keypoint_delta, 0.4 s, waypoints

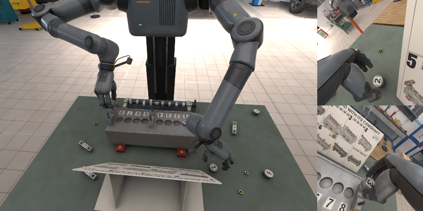R -214 468 512, 0 100 -1, -21 -1 -98, 28, tips 17 24 123, 25 68 124, 6 69 125, -14 43 56. L 229 645 316, 1 100 0, -93 1 36, 60, tips 17 -8 123, 27 -85 125, 6 -85 125, -13 -40 66. Base. Camera 704, -1 69 72, 100 2 0

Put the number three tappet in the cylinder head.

R648499489497499486508500516t501512497i499493498m500495498r500500500 L501500500t500500500i500500500m500500500r500500499 B500500500
